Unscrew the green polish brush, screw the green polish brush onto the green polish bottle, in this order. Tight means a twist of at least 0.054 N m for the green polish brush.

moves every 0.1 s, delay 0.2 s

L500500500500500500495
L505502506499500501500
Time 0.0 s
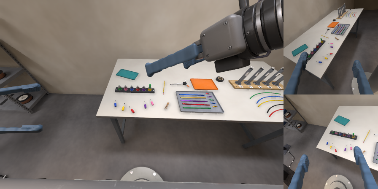C548 R518538315455569557586516549124e617530303 L420562298572548550537534414124e370610238

L514506515498500502485
L525510528496500504500
L535514539494500505481
L541517546493500507500e486477535
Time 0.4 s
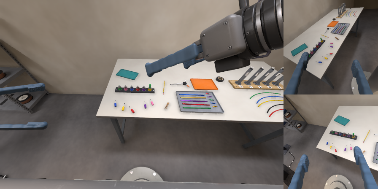C548 R518538315455569557586516549124e617530303 L425564303571551548536533413109e369609241

L544520548493500507491e486473541
L545521549493499507500e488470546
L545521549493499507490e493469550
L545521549494499507500e500471557
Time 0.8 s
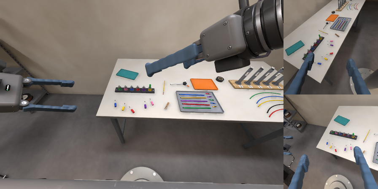C549 R519542314455569557586516549124e618534303 L440575317566561543533527410091e365603252

L544521549494499507491e511478562
L544522549494499507500e522485564
L544522549494499507490e531490564
L545523549494499507500
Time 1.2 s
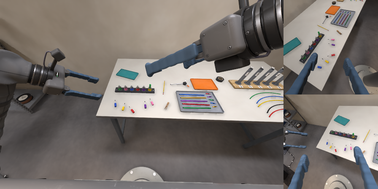C548 R518538315455569557586516549124e617530303 L453577334561569538531523408073e364591270

L545523549494499507491
L544524549493499507500
L544524549493499507490
L544525548494499507500e550492545
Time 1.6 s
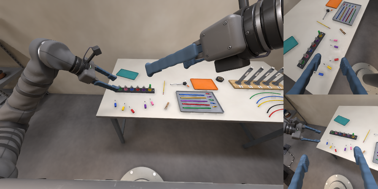C548 R518538315455569557586516549124e617530303 L470586353554578531530517406055e380587296

L544526548494499508495e552492541
L544527547494499508500e553489538
L543528547494499508500e550480535
L543529546494499508500
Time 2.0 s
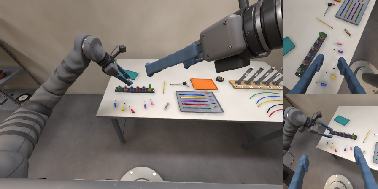C548 R518538315455569557586516549124e617530303 L485596369546585524529511405040e397583311

L542529546494499508500
L542531545494499507500e560477526
L542533545495498507500
L539535543495498507500
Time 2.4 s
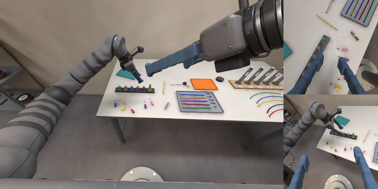C548 R518538315455569557586516549124e617530303 L499606385538591516529505404040e417575322

L536536538495498507500
L530536532496499507500
L522533522497499506500
L514526513
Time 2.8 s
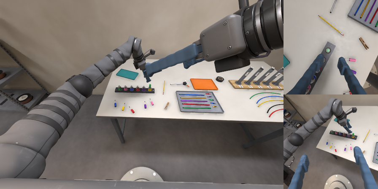C549 R519542314455569557586516549124e618534303 L512622398530595510531500405040e443571325

L507516506500499502500
hold
hold
hold
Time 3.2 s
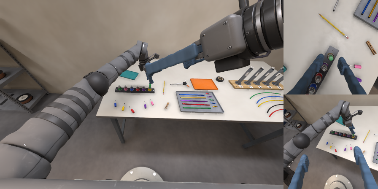C548 R518538315455569557586516549124e617530303 L515625402526596508531500405040e455565326

hold
L500510499500500500492
L501520499500500500486
L501528498
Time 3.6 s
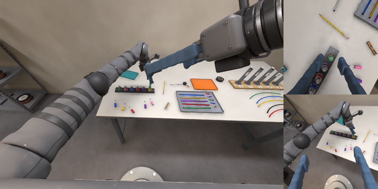C548 R518538315455569557586516549124e617530303 L515626402526596509531500405040e454566326

L502528498
L501524498
L501517499
L501510499
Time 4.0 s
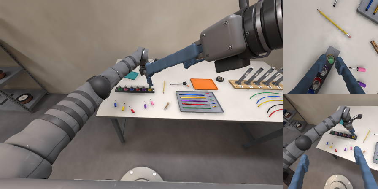C548 R518538315455569557586516549124e617530303 L516635402526596509531500405026e456570325

hold
L500501500
hold
hold
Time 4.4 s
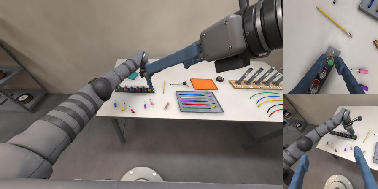C548 R518538315455569557586516549124e617530303 L516638402526596509531500405026e456571324

L500500500500500500474
hold
hold
hold
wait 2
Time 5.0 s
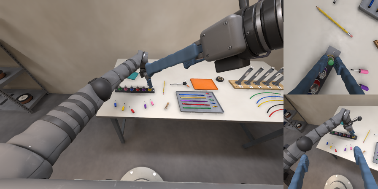C548 R518538315455569557586516549124e617530303 L516638402526596509531500405014e456571324

L500499501500495500500
L500499501500486500500
L500499501500473500500e483507501
L499499501500460500500e481505502
L499499501500450500500e484498503
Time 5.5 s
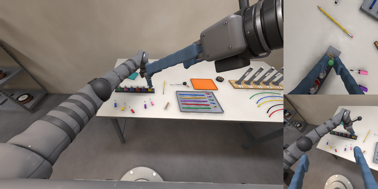C548 R518538315455569557586516549124e617530303 L516638402525596511539500408013e454573324

L499499501500445500500e493491503
L499499501500444500500e504486503
L499499500500445500500e516484502
L499499500500445500500e526482500
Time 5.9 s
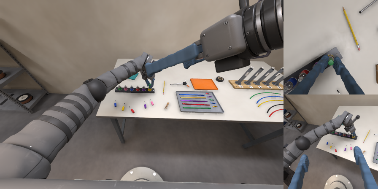C548 R518538315455569557586516549124e617530303 L516638402515596523584500445013e450571325

L499499500500444500500e536482497
L499499500500450500500
L499499500500461500500
L500499500500475500513
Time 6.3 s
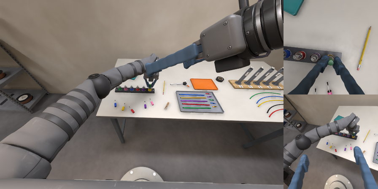C548 R518538315455569557586516549124e617530303 L515638402497596527600500509013e461565325

hold
hold
L500499500
hold
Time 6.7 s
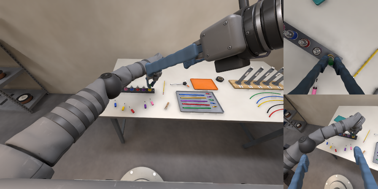C548 R518538315455569557586516549124e617530303 L515638402489596525593500537016e469564322

hold
hold
hold
L500501500500515500500
L500501500500531500500
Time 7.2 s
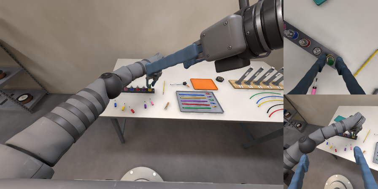C548 R518538315455569557586516549124e617530303 L515637402489596525593500537027e468564323

L500501500500548499500
L501500500500558499500
L501500500500563499500
L501499500500565499500
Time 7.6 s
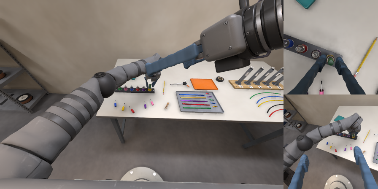C549 R519542314454569557586516549124e618534302 L516642401499596527600501500027e456569324

L501499500500564499500
L501499500500562499500
L500499500500552499500
L500500500500539499500
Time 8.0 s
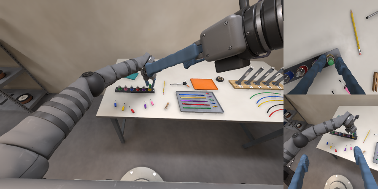C548 R518538315455569557586516549124e618530303 L516638402519596519571500430027e449565327

L501500500500524499500
L501500499500513500474
L500500500500506500500
L500500500
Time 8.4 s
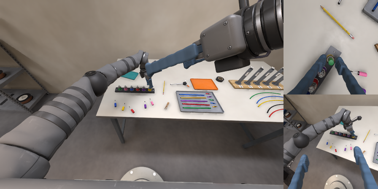C548 R518538315455569557586516549124e617530303 L516638402526596509534500406027e454564326

hold
hold
hold
L500500500500499500500
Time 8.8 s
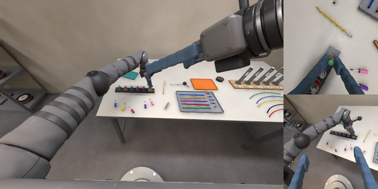C548 R518538315455569557586516549124e617530303 L516638402526596508531500405013e455564326

L500500501500492500500
L499500501500482500500
L499500501500467500500
L499500501500455500500
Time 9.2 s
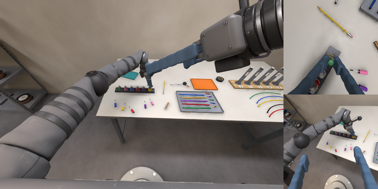C548 R518538315455569557586516549124e617530303 L516638402525596510539500408013e453565326

L499500501500448500500
L499500501500445500500
L499500501500444500500
L499500500500444500500
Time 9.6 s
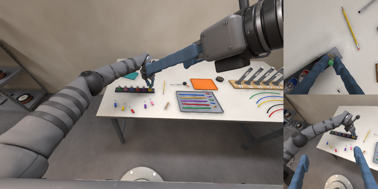C548 R518538315455569557586516549124e617530303 L516637402515596523583500444013e449565327

L499500500499444500500
L499500500500446500500
L500500500500455500500
L500500500501467500513
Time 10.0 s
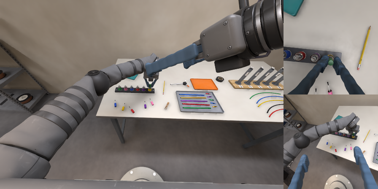C548 R518538315455569557586516549124e617530303 L515637402497596527600501507013e459563325

L500500500500481499500
L500500500500491499500
hold
hold
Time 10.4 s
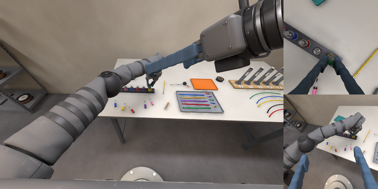C548 R518538315455569557586516549124e617530303 L515637402490596525593500537025e468563323

hold
hold
hold
L500500500500516500500
L500500500500532500500
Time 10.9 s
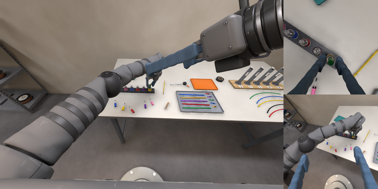C548 R518538315455569557586516549124e617530303 L515637402490596525593500538026e468563323

L500500500500549500500
L501500500500558500500e456507508
L501500500500563499500
L501500500500564499500
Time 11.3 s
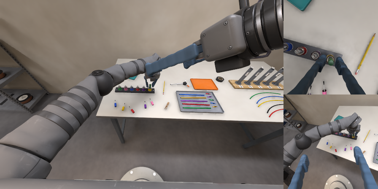C549 R519542314454569557586516549124e618534302 L516641401502596527600501490026e456567324

L500500500500564499500
L501500499500562499500
L500500500500552499500
L501500500500539499500
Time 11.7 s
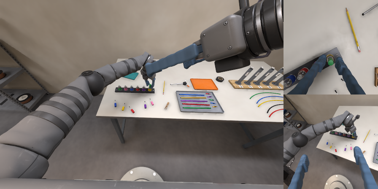C548 R518538315455569557586516549124e618530303 L516637402520596518564500424026e449565327

L501500500500524499500
L501500500500513500474
L500500500501506500500
hold
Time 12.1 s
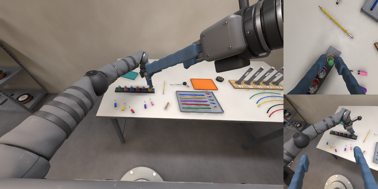C548 R518538315455569557586516549124e617530303 L516638402526596509533500406026e455564326

L499500500
hold
hold
L499500500499499500500
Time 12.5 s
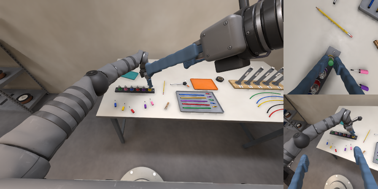C548 R518538315455569557586516549124e617530303 L516637402526596509530501405013e454564326

L499500500499491500500
L499499500499481500500
L499499501500467500500
L498499501500456500500
L498500500500448500500
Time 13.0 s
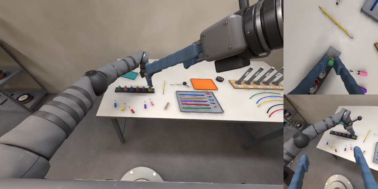C548 R518538315455569557586516549124e617530303 L516637402525596512543500410013e451564327

L498500500499445500500
L498500500499444500500
L499500500499444500500
L499500499500444500500
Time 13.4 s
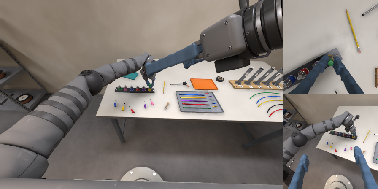C549 R519542314454569557586516549124e618534302 L516641401513596524587501451013e451567325

L499500499500446500500
L499500499500455500500
L500500499500466499513
L500500499500480499500
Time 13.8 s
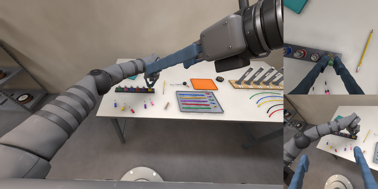C549 R519542314455569557586516549124e618534302 L516641401497596527600501508013e460566324

hold
hold
hold
hold
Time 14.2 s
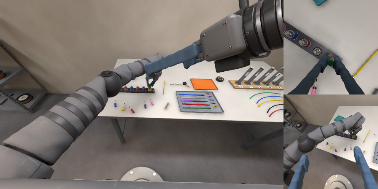C549 R519542314455569557586516549124e618534302 L515641401489596525592500539025e469566321

hold
hold
L500500500500516500500
L501500500500532500500
L500500501500549500500
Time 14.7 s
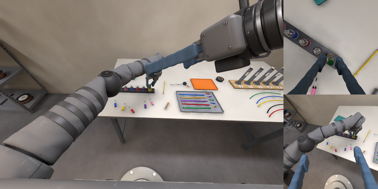C548 R518538315455569557586516549124e617530303 L515637402490596525593500537026e467562323

L500500500500558500500
L501500500500563499500
L501500499500564499500
L501500500500563499500
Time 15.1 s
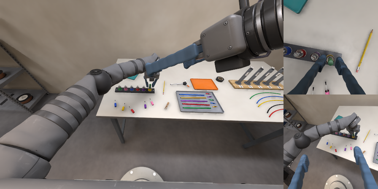C548 R518538315455569557586516549124e618531303 L516637402505596527598501480026e452563327

L501500499500561499500
L500500500500551499500
L500499500500539499500
L500499500501525499500
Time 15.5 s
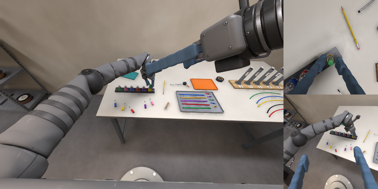C548 R518538315455569557586516549124e617530303 L516637402522596516558500419026e450563327

L500499500500514500474
L500500500500506500500
hold
hold
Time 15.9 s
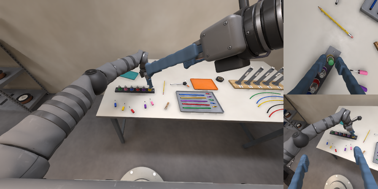C548 R518538315455569557586516549124e617530303 L516637402526596509532500405026e454563326

hold
hold
hold
L499500501500493500500
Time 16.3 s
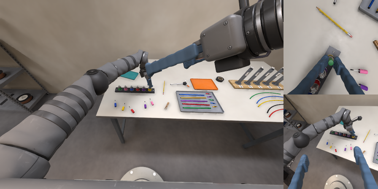C548 R518538315455569557586516549124e617530303 L516637402526596509531500405013e454563326

L499500501500483500500
L499500501500469500500
L499500501500456500500
L499500501500448500500
L499500501499445500500
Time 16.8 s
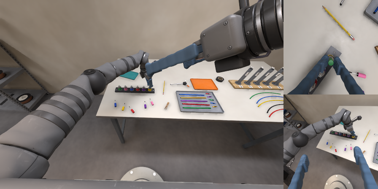C548 R518538315455569557586516549124e617530303 L516637402523596515553500415013e449563327

L499500500499445500500
L499500500499445500500
L499500500500445500500
L499500500500445500500
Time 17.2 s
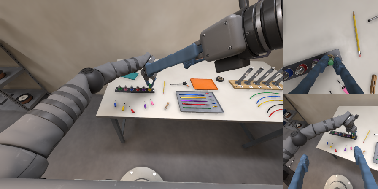C548 R518538315455569557586516549124e617530303 L516637402509596526594500465013e452561327

L499500500500453500500
L500500500500465500513
L500500499501479500500
hold
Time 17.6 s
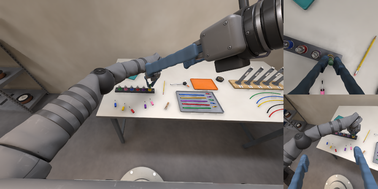C548 R518538315455569557586516549124e617530303 L515637402492596526597501526013e466561324

hold
hold
hold
hold
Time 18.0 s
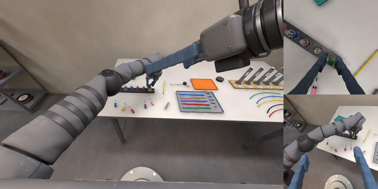C549 R518542314455569557586516549124e618534302 L515641400489596526592500539026e469565322

hold
L500500501500516499500
L501501501500532499500
L499500501500549500500
L500500500500558500500e457505508
